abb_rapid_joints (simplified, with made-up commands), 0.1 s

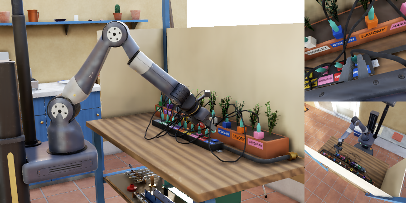R joints 30 43 87 68 23 -87, 619 -228 93, 70 2 -71, 0 -100 -2, 12. Torso joints 492. Base. Camera -290 -1504 505, 44 88 -19, 89 -45 -4
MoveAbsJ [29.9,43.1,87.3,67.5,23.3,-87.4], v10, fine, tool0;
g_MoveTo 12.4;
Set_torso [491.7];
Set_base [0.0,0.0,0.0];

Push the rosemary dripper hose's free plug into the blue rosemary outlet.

MoveAbsJ [29.3,44.9,86.5,69.9,21.8,-90.2], v100, fine, tool0;
g_MoveTo 0.0;
